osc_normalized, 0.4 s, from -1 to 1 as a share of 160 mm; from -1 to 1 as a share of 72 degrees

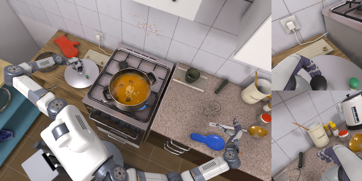R 738 -456 340, 45 79 -42, 88 -48 5, 96, tips 15 -11 123, 21 104 125, 4 105 126, -13 105 121, -28 103 103. L 383 605 104, 10 -33 -94, -96 -28 0, 35, tips 14 -21 124, 23 -70 125, 6 -72 125, -10 -43 56, -22 -42 51. Base. Camera 116 -257 1326, 34 29 -89, 72 -69 5

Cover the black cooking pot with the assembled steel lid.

[0.000, 0.000, 0.002, 0.000, 0.000, 0.000, -1.00, 0.000, 0.000, 0.000, 0.000, 0.000, 0.000, 0.000, 0.000, 0.000, 0.000, 0.000, 0.000, 0.000, 0.000, 0.000, -0.003, 0.004, 0.025, 0.000, 0.000, 0.000, 0.60, 0.005, -0.032, -0.019, 0.001, 0.025, -0.006, -0.003, 0.018, -0.006, 0.000, 0.000, 0.000, 0.000, 0.000, 0.000, 0.000, 0.000, 0.000]
